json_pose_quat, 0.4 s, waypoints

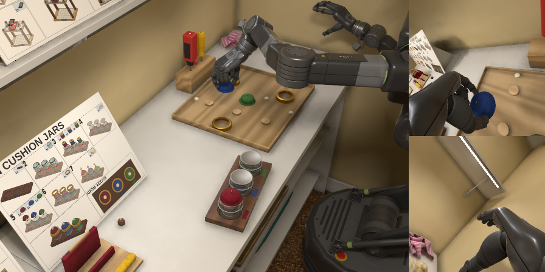R 412 -322 182, 89 -22 -41, 44 9 90, 96, tips 15 -12 123, 21 106 124, 4 106 125, -13 107 122, -28 104 102. L 596 204 135, 1 0 -100, -71 -71 0, 30, tips 15 -16 124, 15 -77 125, 6 -44 66, -10 -41 59, -22 -41 54. Base. Camera 43 1491 1025, 34 -70 -63, -90 -44 0
{"right": {"position": [0.412, -0.322, 0.182], "rotation": [0.459, 0.608, 0.579, 0.292], "gripper": 0.096, "thumb": [0.015, -0.012, 0.123], "index": [0.021, 0.106, 0.124], "middle": [0.004, 0.106, 0.125], "ring": [-0.013, 0.107, 0.122], "little": [-0.028, 0.104, 0.102]}, "left": {"position": [0.596, 0.204, 0.135], "rotation": [0.000, -0.924, 0.382, -0.003], "gripper": 0.030, "thumb": [0.015, -0.016, 0.124], "index": [0.015, -0.077, 0.125], "middle": [0.006, -0.044, 0.066], "ring": [-0.010, -0.041, 0.059], "little": [-0.022, -0.041, 0.054]}, "base": [0.000, 0.000, 0.000]}

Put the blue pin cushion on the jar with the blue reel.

{"right": {"position": [0.411, -0.321, 0.182], "rotation": [0.459, 0.608, 0.578, 0.291]}, "left": {"position": [0.516, 0.337, 0.133], "rotation": [-0.001, -0.924, 0.382, 0.001], "gripper": 0.015, "thumb": [0.016, -0.022, 0.124], "index": [0.015, -0.072, 0.124], "little": [-0.021, -0.041, 0.054]}}
